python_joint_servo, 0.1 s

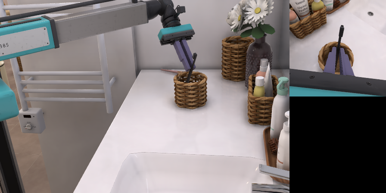R joints -88 91 335 -44 -96 95, 266 820 145, 69 -13 -72, -18 -98 0, 11. Torso joints 700. Camera 1232 9 613, -77 48 -42, 56 83 -8
arm.servo_j([-1.533, 1.582, 0.335, -0.768, -1.678, 1.662])
arm.gripper.move(0.011)
torso.move(0.700)

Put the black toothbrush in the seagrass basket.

arm.servo_j([-1.533, 1.558, 0.334, -0.764, -1.660, 1.679])
arm.gripper.move(0.000)
